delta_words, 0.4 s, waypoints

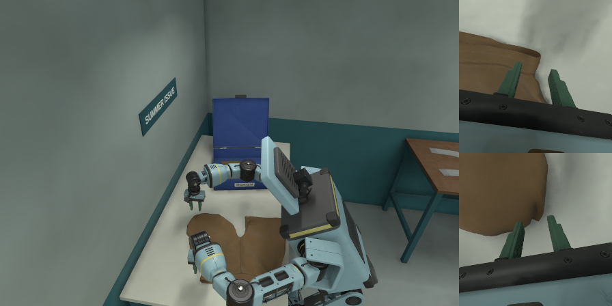R -188 1209 1256, 1 100 -1, -99 1 14, 38. L -124 1222 852, -1 100 0, -100 -1 10, 44. Base. Camera 1292, 0 55 84, 100 -1 0

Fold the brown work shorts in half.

R left 9 down 18 away 4 cw 2 L right 5 down 21 away 14 tipaway 0
